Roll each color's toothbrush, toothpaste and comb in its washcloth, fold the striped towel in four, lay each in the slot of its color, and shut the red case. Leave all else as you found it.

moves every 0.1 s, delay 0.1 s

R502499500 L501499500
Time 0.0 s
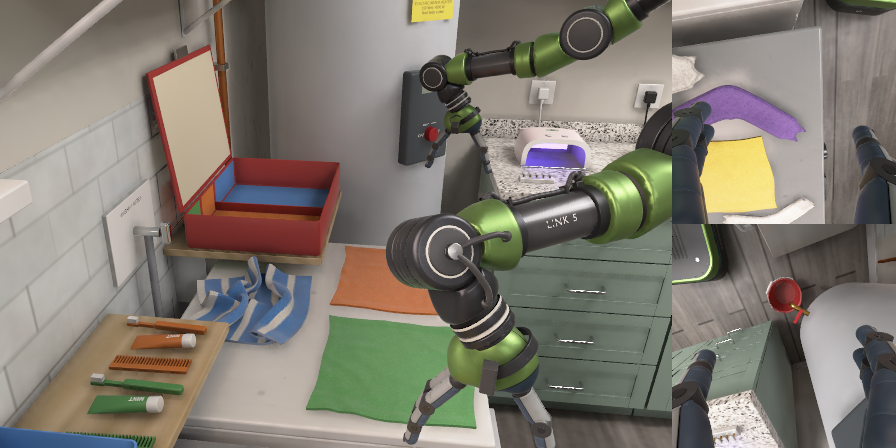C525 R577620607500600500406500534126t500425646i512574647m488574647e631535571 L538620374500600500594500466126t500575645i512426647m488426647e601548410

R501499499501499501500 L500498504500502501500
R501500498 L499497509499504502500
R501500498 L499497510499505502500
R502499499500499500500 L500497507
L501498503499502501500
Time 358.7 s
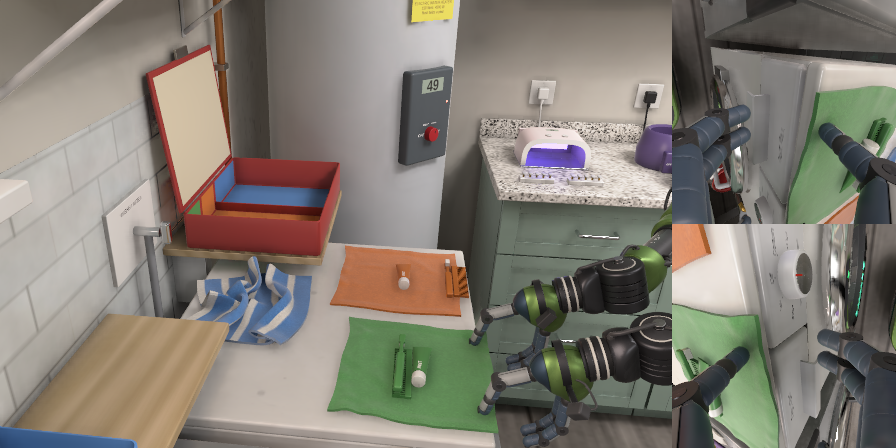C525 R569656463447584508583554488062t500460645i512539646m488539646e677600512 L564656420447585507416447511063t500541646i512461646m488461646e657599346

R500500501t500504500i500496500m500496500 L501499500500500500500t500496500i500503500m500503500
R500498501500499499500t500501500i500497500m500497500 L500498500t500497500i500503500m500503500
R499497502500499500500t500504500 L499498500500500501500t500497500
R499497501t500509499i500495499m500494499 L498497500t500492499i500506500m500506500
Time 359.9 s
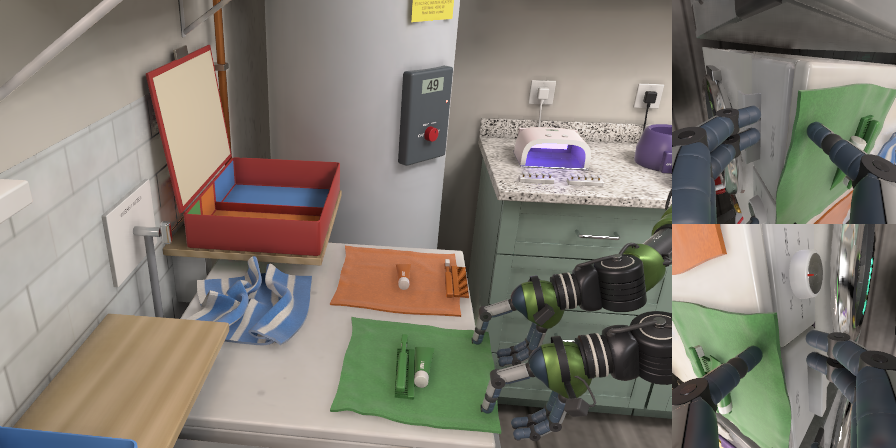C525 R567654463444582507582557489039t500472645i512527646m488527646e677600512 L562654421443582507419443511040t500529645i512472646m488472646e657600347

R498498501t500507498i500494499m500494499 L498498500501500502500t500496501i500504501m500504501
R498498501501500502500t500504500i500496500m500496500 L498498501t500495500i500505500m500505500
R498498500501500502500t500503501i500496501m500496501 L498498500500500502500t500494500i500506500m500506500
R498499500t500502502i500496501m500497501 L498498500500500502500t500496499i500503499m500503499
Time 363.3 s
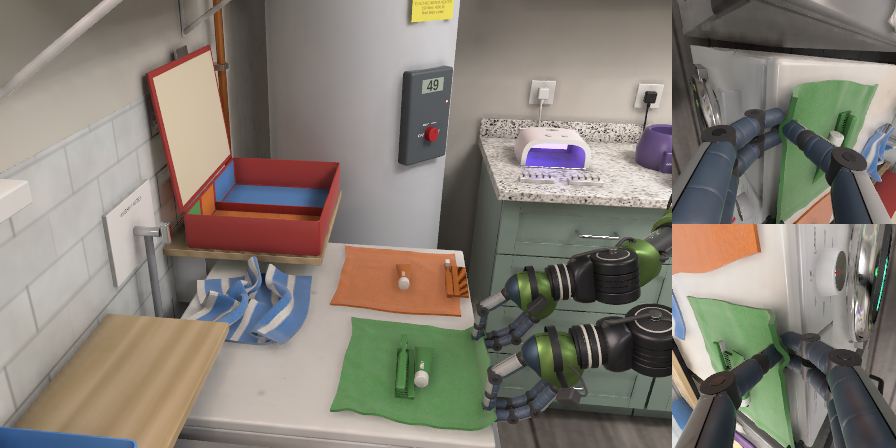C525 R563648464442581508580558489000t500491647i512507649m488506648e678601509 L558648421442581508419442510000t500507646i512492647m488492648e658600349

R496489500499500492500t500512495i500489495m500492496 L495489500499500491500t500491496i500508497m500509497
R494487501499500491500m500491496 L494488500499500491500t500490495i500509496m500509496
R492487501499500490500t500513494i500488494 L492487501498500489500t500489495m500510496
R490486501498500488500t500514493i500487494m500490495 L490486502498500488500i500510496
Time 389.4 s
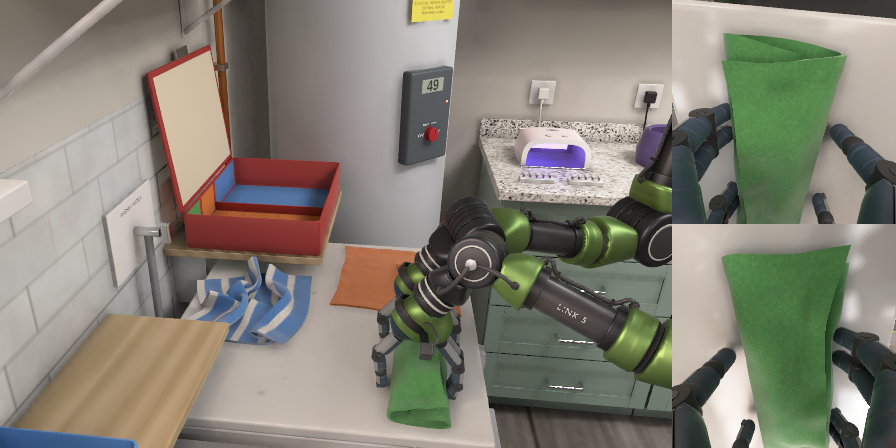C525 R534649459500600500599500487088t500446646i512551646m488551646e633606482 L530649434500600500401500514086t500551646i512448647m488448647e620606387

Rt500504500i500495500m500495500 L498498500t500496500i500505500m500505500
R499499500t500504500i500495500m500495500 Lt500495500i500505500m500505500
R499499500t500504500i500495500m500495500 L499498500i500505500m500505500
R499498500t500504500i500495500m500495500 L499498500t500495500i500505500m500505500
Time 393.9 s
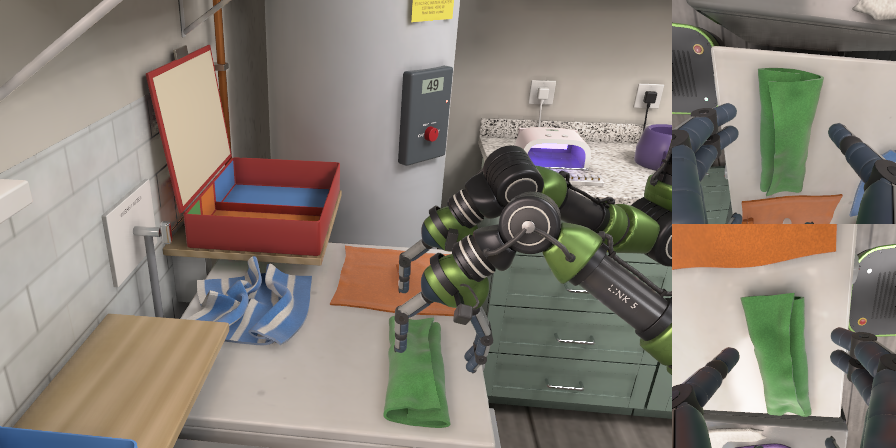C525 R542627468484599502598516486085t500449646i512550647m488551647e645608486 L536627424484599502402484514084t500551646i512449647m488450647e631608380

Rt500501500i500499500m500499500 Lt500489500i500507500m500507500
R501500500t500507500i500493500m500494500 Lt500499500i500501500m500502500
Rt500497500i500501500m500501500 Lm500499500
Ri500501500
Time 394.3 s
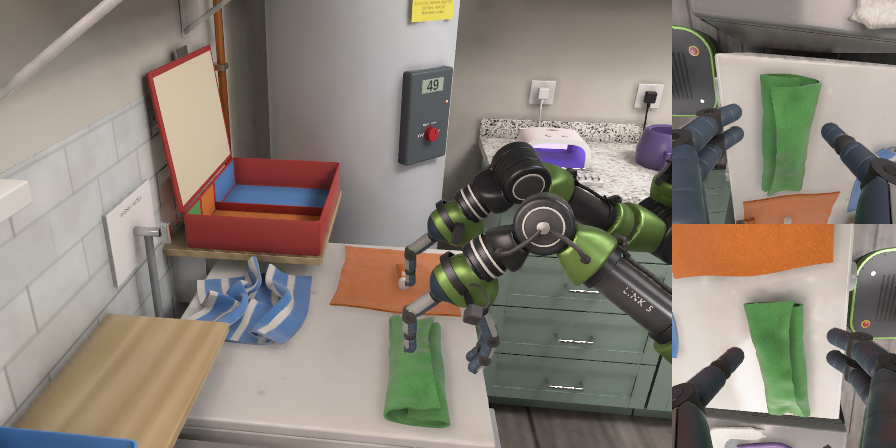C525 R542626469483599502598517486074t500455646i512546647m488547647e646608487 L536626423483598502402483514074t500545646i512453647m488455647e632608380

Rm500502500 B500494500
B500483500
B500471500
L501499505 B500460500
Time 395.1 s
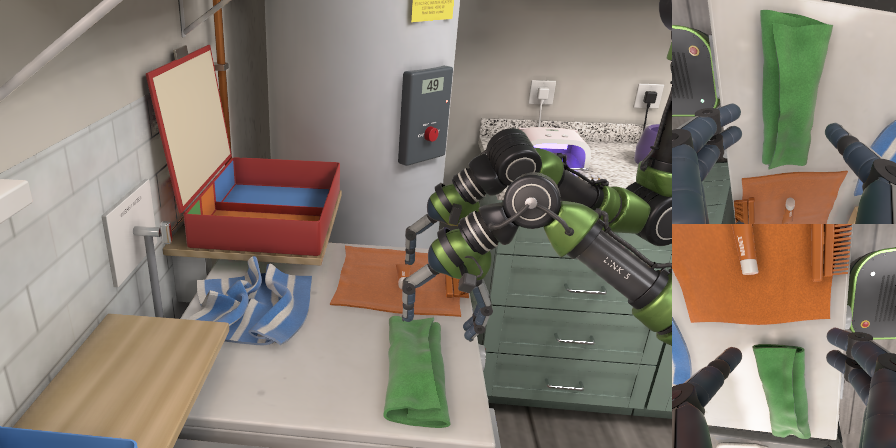C525 R546626495483599502598517486080t500451646i512548647m488548647e649608516 L539626449483598502402483514079t500548646i512452647m488452647e635608409

B500434500
B501436500
B501440500
B500446499
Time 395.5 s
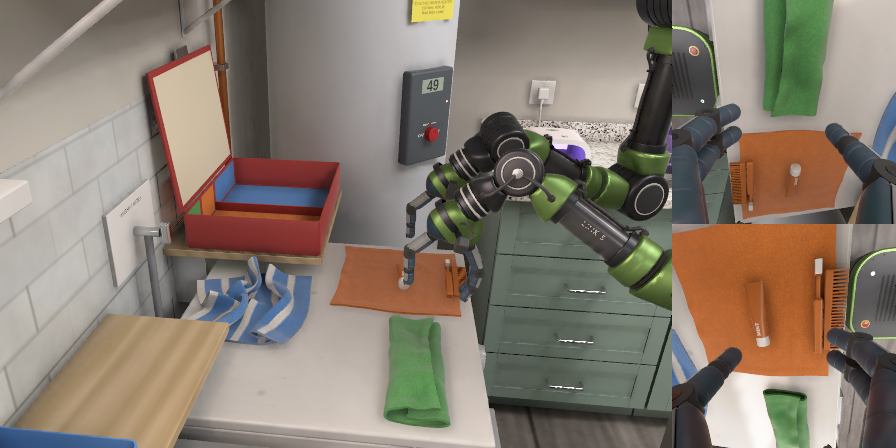C525 R549626522483599502598517486080t500451646i512548647m488548647e653608542 L543626477483598502402483514079t500548646i512452647m488452647e639608435

B500455500
B500465500
B500477500
B500489500
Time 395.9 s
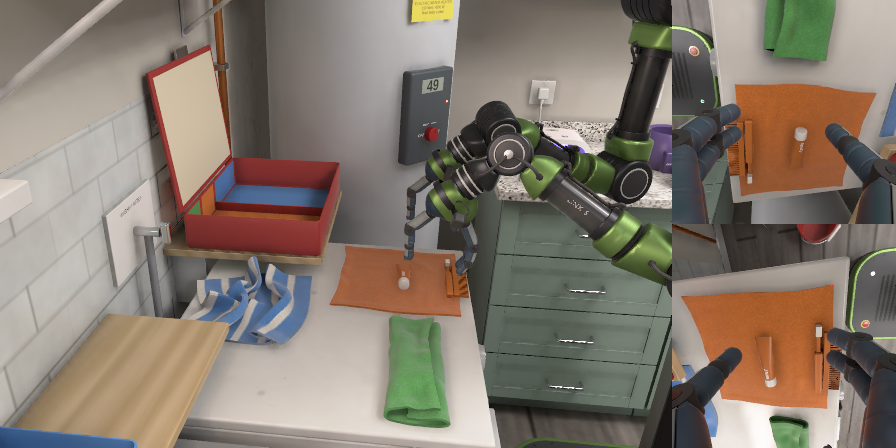C525 R552626541483599502598517486080t500451646i512548647m488548647e655608558 L545626495483598502402483514079t500548646i512452647m488452647e641608451

hold
R500499497
hold
hold
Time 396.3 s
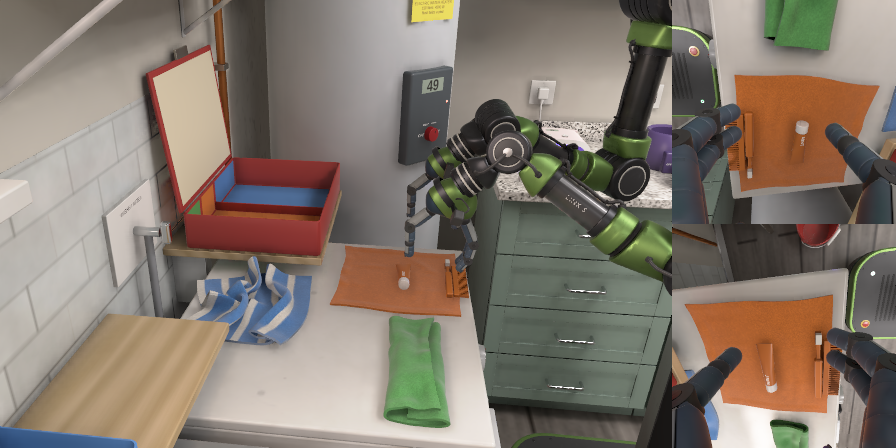C525 R551626540483599503598517486080t500451646i512548647m488548647e655608558 L545626495483599502402483514079t500548646i512452647m488452647e641608451

hold
R505500503500500499500i500499500m500499500 L496503511500500498500t500496500i500504500m500505500
R509501503t500504500i500496500m500497500 L490507518499500496500t500492500i500508500m500509500
R512502503499500498500t500503500i500497500 L486510524499500495500t500498500i500502500m500502500
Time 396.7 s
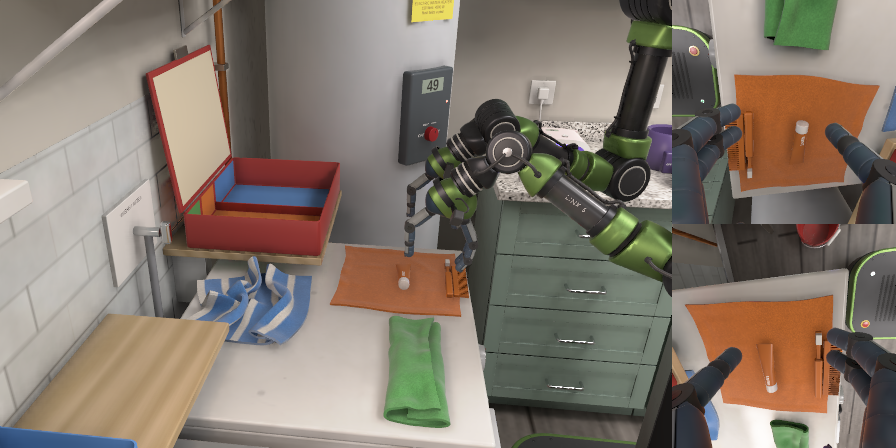C525 R552626542484599502598516486079t500451646i512547647m488548647e655608559 L545627497484599502402484514075t500546646i512454647m488455647e638608453

R513503503499500497500t500502500m500499500 L486511524499500495500t500493499i500505499m500505499
R513503503t500507500i500494500m500494500 L487511523500500495500t500496500i500505500m500505500
R513503503500499497500t500504500i500495500m500495500 L489511522500500495500t500492500i500509500m500509500
R513504502t500504500i500495500m500495500 L491512519500500496500t500495500i500506500m500505500
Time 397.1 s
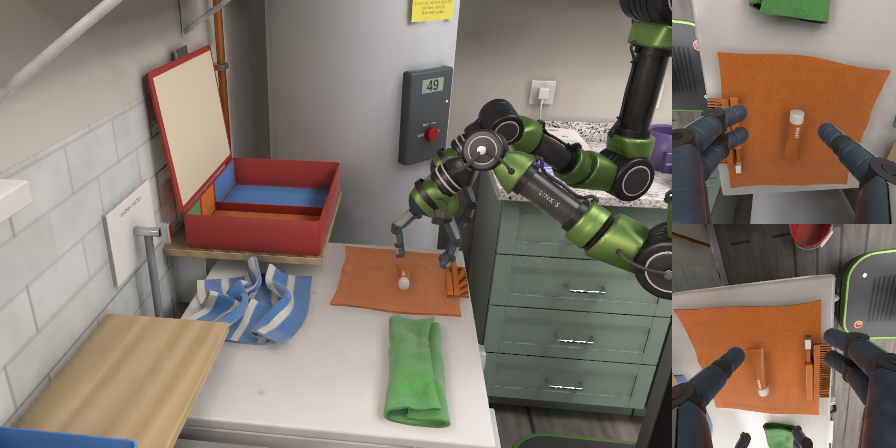C525 R556628543487599502598513486069t500457646i512542647m488543647e659608560 L540631505491600501401491514062t500540646i512460647m488461646e630606459

R513504500500500497500t500505500i500495500m500495500 L492512517500499496500t500495500i500505500m500505500
R513505499499500497500i500495500m500495500 L493513514500500497500t500495500i500505500m500505500
R513505498499500497500t500505500i500495500m500495500 L493514514500500497500t500495500i500505500m500505500
R513506498499500497500t500505500i500495500m500495500 L494515512500500497500t500495500i500505500m500505500
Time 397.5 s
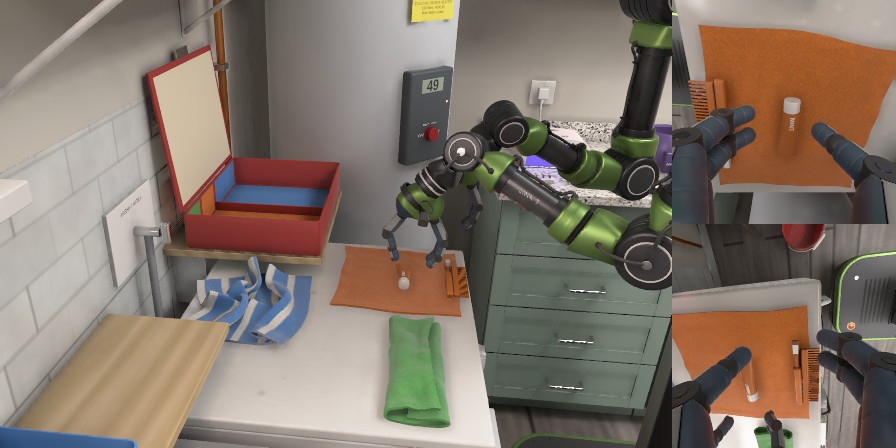C525 R561629543490600501599510487059t500462646i512537647m488538647e662608560 L536636511495600500401495514049t500533646i512467647m488468647e625605463

R513506498500500497500t500505500i500495500m500495500 L495515512500500497500t500495500i500505500m500505500
R512507498500500497500t500505500i500495500m500495500 L496515509500500497500t500498500i500501500m500501500
R512507498500500497500t500506500i500495500m500495500 L498515506t500494498i500505499m500504499
R511506498500500497500t500506500i500495500m500495500 L499513503t500499500i500503500m500502500
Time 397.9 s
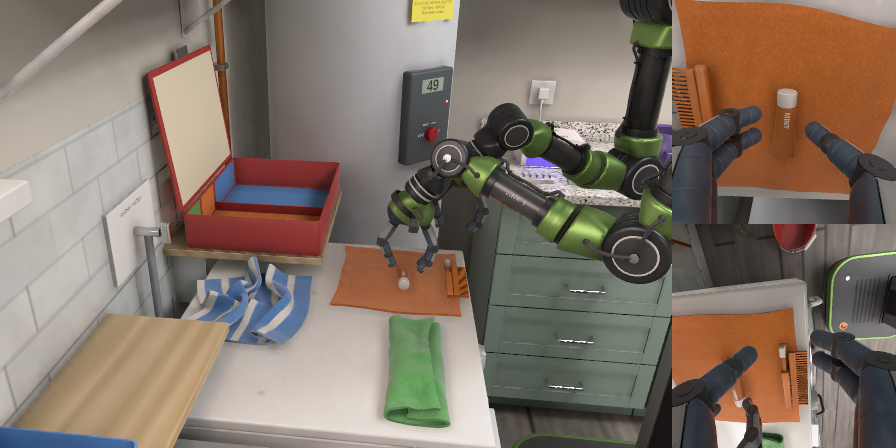C525 R565632542494600501599506487047t500468646i512531647m488532647e664608561 L535642515500600500401500514040t500528646i512471647m488472647e622604465

R510505498499500497500t500506500i500495500m500494500 L500512501500500500500t500496499i500503499m500503499
R508505497i500495500m500494500 L501511500t500501500i500501500m500500501
R507505496499500497500t500505499i500496499m500496499 L501511499t500501500
R507504496500500497500t500510497i500493498m500493498 L501510499t500502501
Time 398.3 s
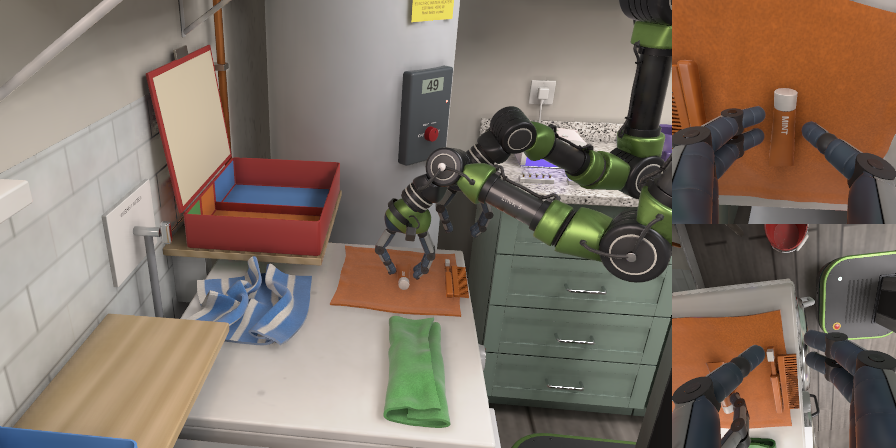C525 R568634541497600500599503487035t500474646i512525647m488526647e666608562 L534646516500600500401500514035t500526645i512474646m488474646e622604465

R506503496500500497500t500503499i500498499m500498499 L501509499
Rt500504499i500497500m500496500
Rt500496501i500501501m500501501
Rt500496501
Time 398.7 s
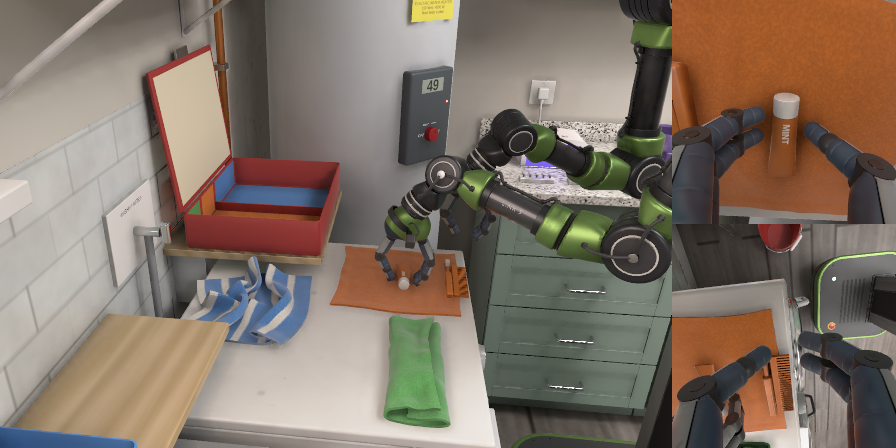C525 R570635540500600500599500487025t500480644i512521646m488521646e665608562 L534649516500600500401500514036t500527646i512474646m488473647e622604465

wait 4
R501500499
hold
hold
hold
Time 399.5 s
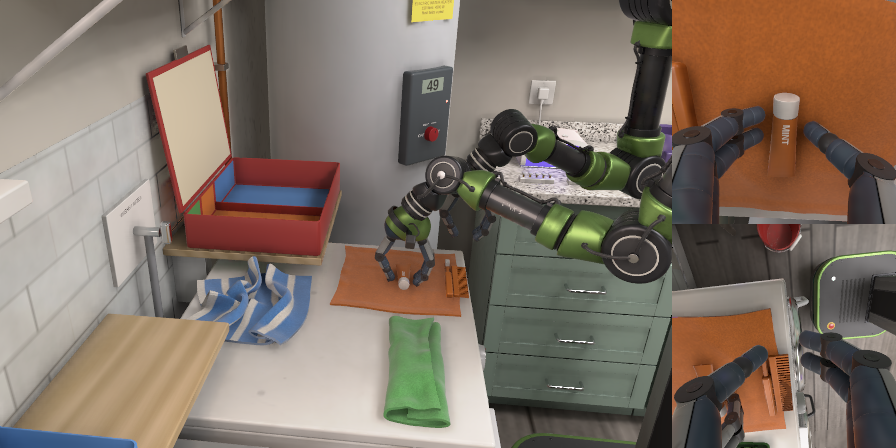C525 R570635540500600500599500487030t500476645i512522646m488523646e665608562 L534649516500600500401500514036t500527646i512474646m488473647e622604465

R501499499 Lt500495500i500503501m500505500
Li500504501
Lt500498499i500501500m500502499
Lt500495499i500504499m500505499
Lt500495500i500505500m500505500
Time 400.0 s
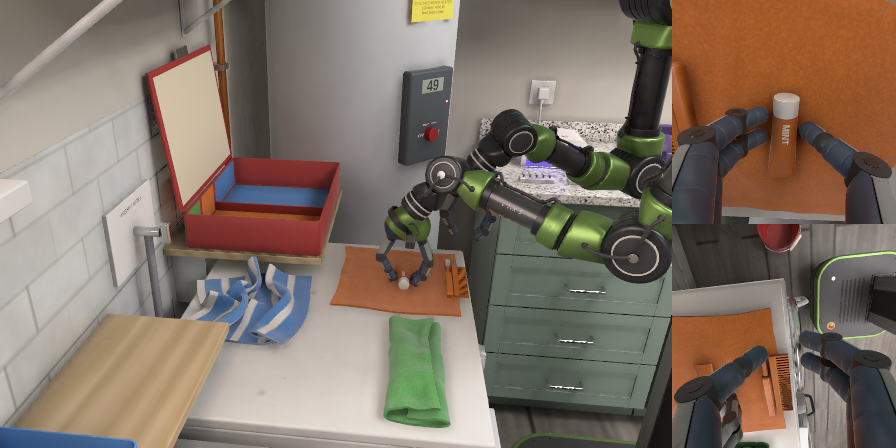C525 R570635540500600500599500487030t500476645i512522646m488523646e665608562 L534649516500600500401500514028t500523645i512477647m488478646e622604465

Li500505500
Lt500496500i500505500m500505500
Lt500501500i500506500m500500499
Lt500497499i500502499m500503499
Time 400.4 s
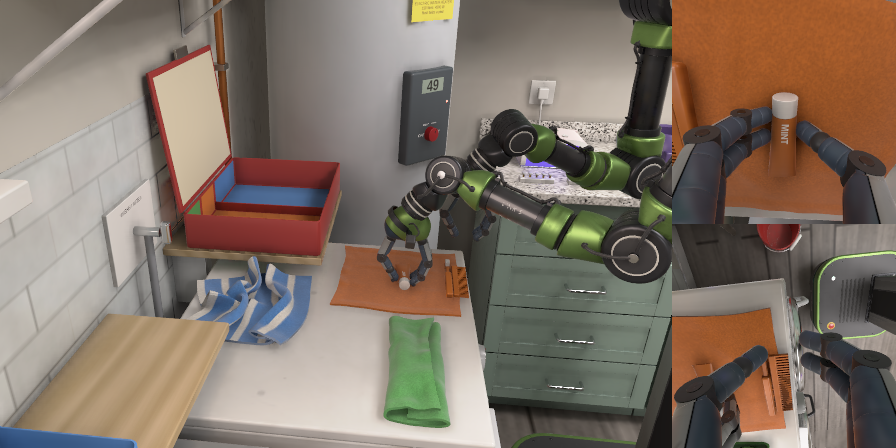C525 R570635540500600500599500487030t500476645i512522646m488523646e665608562 L534649516500600500401500514021t500520646i512482647m488481647e622604465

Lt500493497i500504498m500505498
Lt500489496i500506497m500508498
Lt500490497
hold
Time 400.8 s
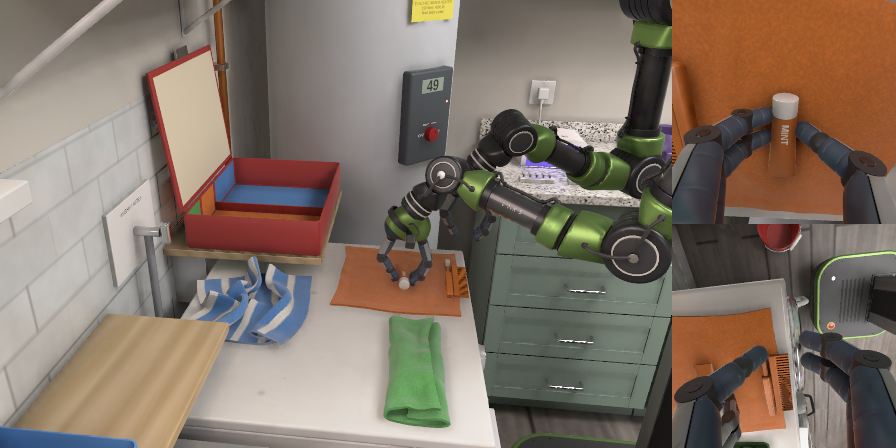C525 R570635540500600500599500487030t500476645i512522646m488523646e665608562 L534649516500600500401500514019t500518645i512482646m488482646e622604465

hold
R501500499 L500497499
R502501498 L500494499
R502501497 L500491498
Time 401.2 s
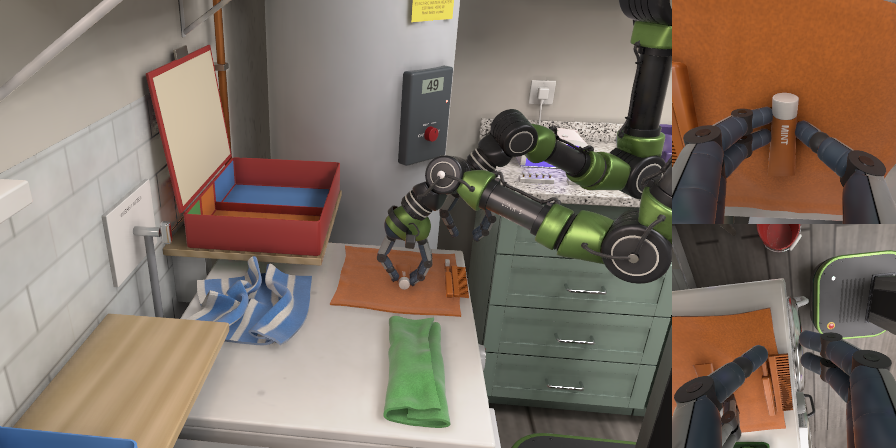C525 R570635540500600500599500487030t500476645i512522646m488523646e665608562 L534648516500600500401500514019t500518645i512482646m488482647e622604465

R502501496 L500490498
R502501496 L501488496500500501500
R502501495 L501487494500500502500
R502502495 L500485491500500505500
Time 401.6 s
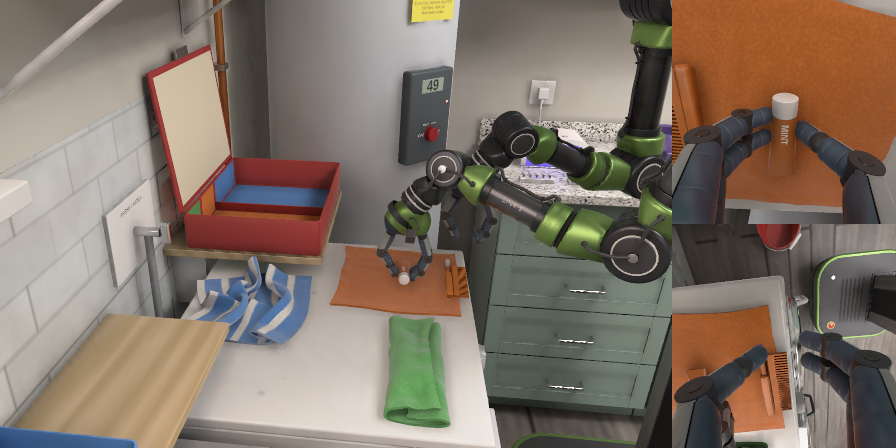C525 R570636539500600500599500487030t500476645i512522646m488523646e666608562 L534644515499600500401499514019t500518645i512482646m488482647e622604464

R502502494 L500484489501500506500
R502502493 L500484487501500507500
R501502492 L500486485501500506500
R500502491 L499489484501500506500
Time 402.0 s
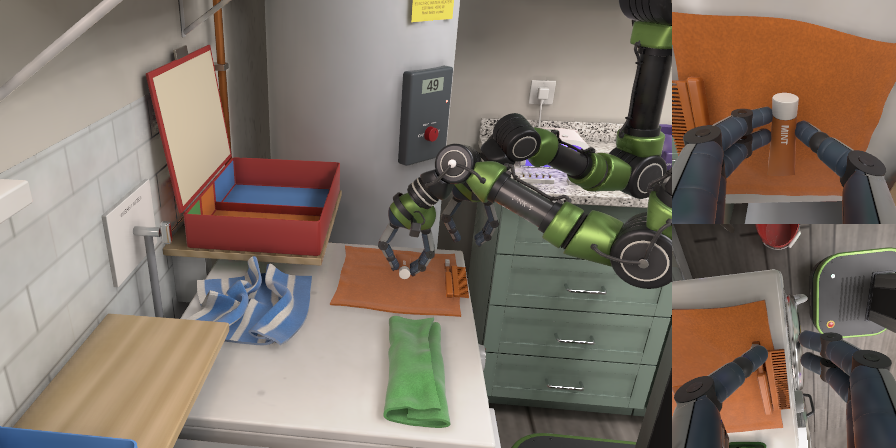C525 R571637536500600500599500487030t500476645i512522646m488523646e665608562 L533639511491600501401491514019t500518645i512482646m488482647e626606461

R500503490 L499492482500500505500
R499504487 L498493480500500505500
R499505486 L499493478500500505500
R499506484 L498494476501500505500
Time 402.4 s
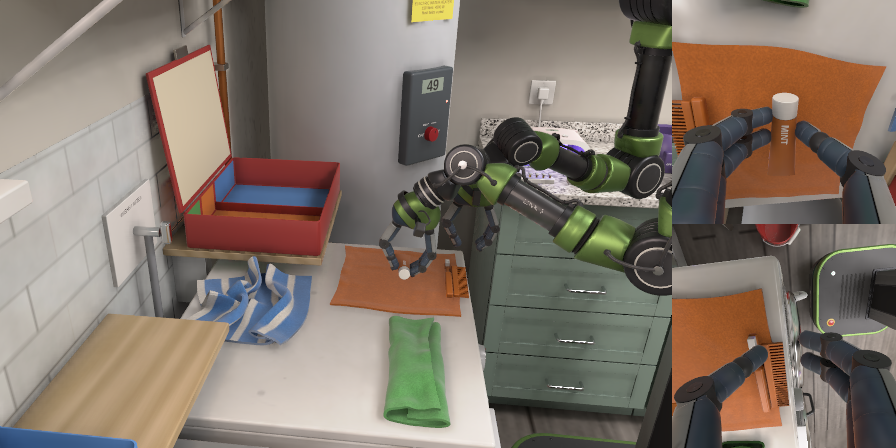C525 R570638532500600500599500487030t500476645i512522646m488523646e664608562 L532637504485599502402485514019t500518645i512482646m488482647e630607458

R499506483 L498495474501500505500
R499507481 L498496472500500504500
R498507482 L498497472500500504500
R499505487 L498498480
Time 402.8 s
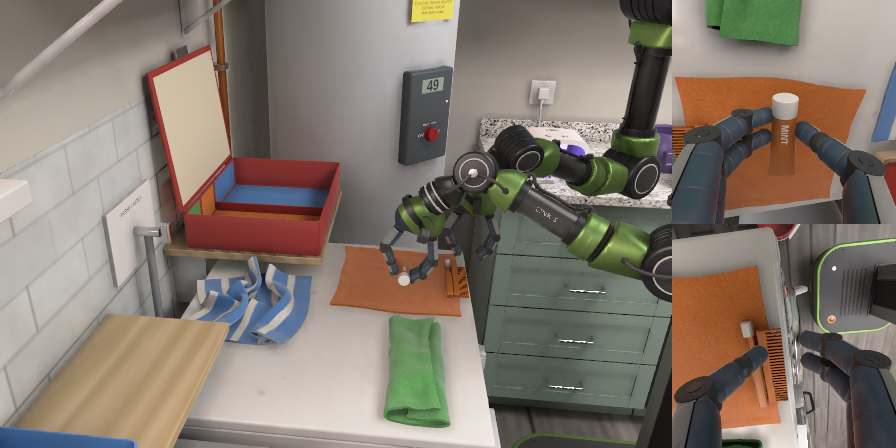C525 R569641526500600500599500487030t500476645i512522646m488523646e661608561 L531635494480598502403480514019t500518645i512482646m488482647e634607454

hold
R501500498 L501499497
hold
L501499500
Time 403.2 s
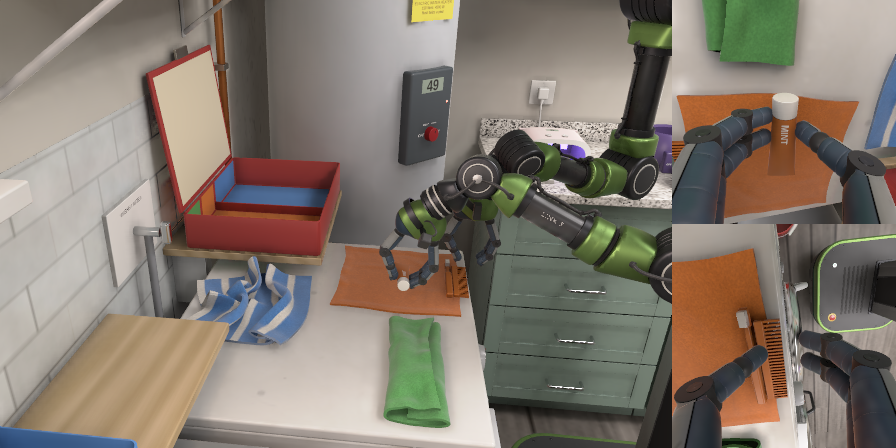C525 R569641524500600500599500487030t500476645i512522646m488523646e661608561 L531635492479598502403479514019t500518645i512482646m488482647e635607454

R500499499t500496500i500505500m500504500
R497500494500500501500
R493501489t500496500i500505500m500504500
R491502486501500502500t500495500i500505500m500505500
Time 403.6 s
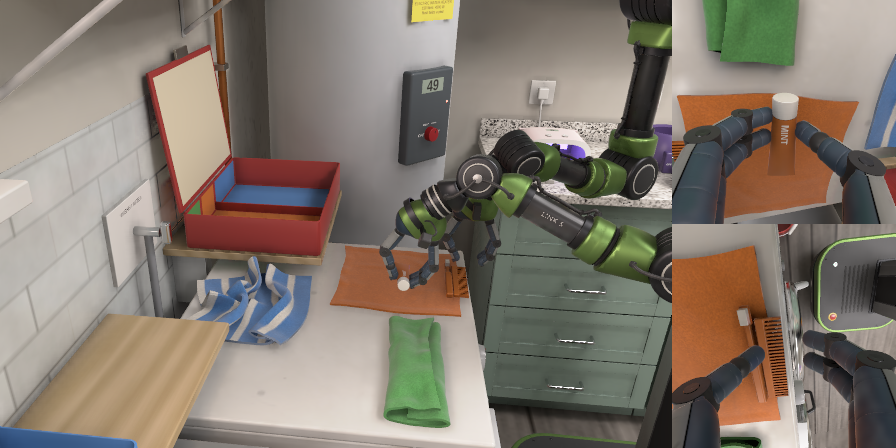C525 R568642523499600500599501487037t500472645i512527646m488526646e659608560 L531635492479598502403479513019t500518645i512482646m488482647e635607454

R491503486i500504500m500505500
R492504488500500502500t500495500i500505500m500506500
R494505490500500502500t500496500i500504500
R495506492t500496500i500504500m500504500
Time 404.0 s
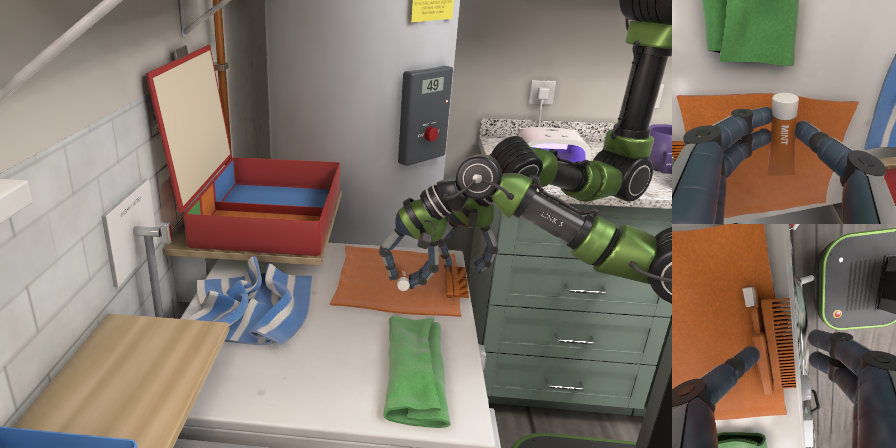C525 R565643518497600500599503487048t500467645i512532646m488532647e656608558 L531635492479598502403479513019t500518645i512482646m488482647e635607454

R496508493500500502500t500496500i500504500m500504500
R496510494
R497512495t500497500i500503500m500503500
R497510496500500501500
